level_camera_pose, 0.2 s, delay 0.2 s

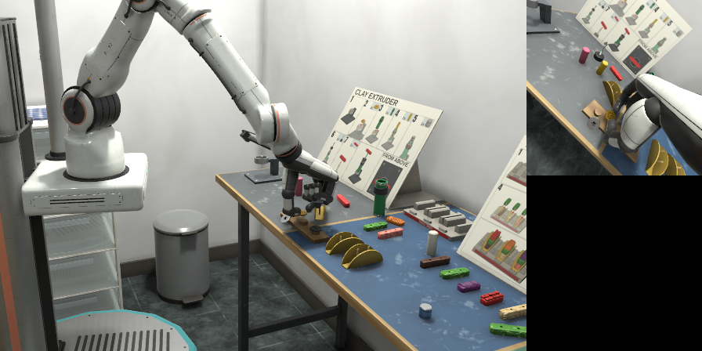R 112 523 1263, 0 100 0, 78 0 62, 10, tips 25 43 155, 26 85 157, 9 63 92, -14 59 82, -31 58 74. Base. Camera 549, 0 32 95, 100 -1 0
R528631566500600500578500562010t500500500i500500500m500500500r500500500l500500500 B500500500

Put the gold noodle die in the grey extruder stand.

R528627566499600501578500562000t500505498i500496498r500501499l501499501
